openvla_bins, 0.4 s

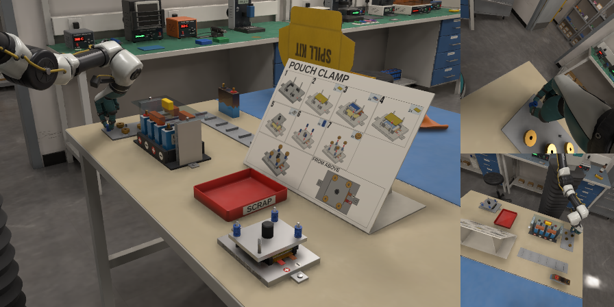R -385 -92 1455, 1 92 40, -78 -24 58, 2, tips 15 34 125, 16 60 126, 7 43 74, -10 40 66, -22 39 60. Base. Camera 514, -1 -92 -40

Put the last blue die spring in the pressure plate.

128 126 127 128 128 128 0 129 133 126 128 123 126 128 128 126 128 127 126 129 128 126 128 128 128
